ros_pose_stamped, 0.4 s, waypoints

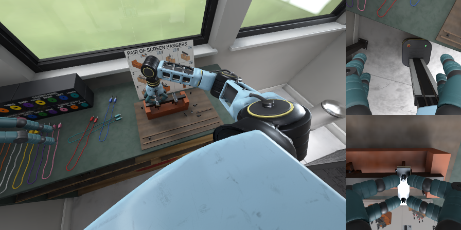R 493 -210 111, 0 1 -100, 32 95 1, 8, tips 19 -11 109, 19 12 109, -19 12 109, -19 -12 109. L 361 199 379, 0 0 -100, 0 -100 0, 112, tips 19 66 131, 19 -66 131, -19 -66 131, -19 66 131. Base. Head -36 58. Camera 109 -40 631, 42 -31 -85, -59 -81 0
right_pose: {position: {x: 0.4931, y: -0.2098, z: 0.1111}, orientation: {x: -0.161, y: -0.987, z: -0.004, w: 0.002}}
right_gripper: {position: 0.0076}
right_thumb: {thumb_x: 0.0186, thumb_y: -0.0115, thumb_z: 0.1090}
right_index: {index_x: 0.0186, index_y: 0.0123, index_z: 0.1090}
right_middle: {middle_x: -0.0186, middle_y: 0.0119, middle_z: 0.1092}
right_ring: {ring_x: -0.0186, ring_y: -0.0119, ring_z: 0.1092}
left_pose: {position: {x: 0.3606, y: 0.1992, z: 0.3793}, orientation: {x: 1.000, y: 0.000, z: -0.001, w: 0.000}}
left_gripper: {position: 0.1117}
left_thumb: {thumb_x: 0.0185, thumb_y: 0.0661, thumb_z: 0.1310}
left_index: {index_x: 0.0186, index_y: -0.0661, index_z: 0.1311}
left_middle: {middle_x: -0.0186, middle_y: -0.0661, middle_z: 0.1311}
left_ring: {ring_x: -0.0186, ring_y: 0.0661, ring_z: 0.1310}
base: {forward: 0.0000, left: 0.0000, turn_left: 0.000}
head: {pan: -0.632, tilt: 1.019}

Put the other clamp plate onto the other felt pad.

right_pose: {position: {x: 0.4912, y: -0.2088, z: 0.1035}, orientation: {x: -0.161, y: -0.987, z: 0.000, w: -0.005}}
right_gripper: {position: 0.0000}
right_thumb: {thumb_x: 0.0186, thumb_y: -0.0064, thumb_z: 0.1056}
right_index: {index_x: 0.0186, index_y: 0.0046, index_z: 0.1037}
right_middle: {middle_x: -0.0186, middle_y: 0.0039, middle_z: 0.1034}
right_ring: {ring_x: -0.0186, ring_y: -0.0039, ring_z: 0.1035}
left_pose: {position: {x: 0.3605, y: 0.1991, z: 0.3793}, orientation: {x: 1.000, y: 0.000, z: -0.001, w: 0.000}}
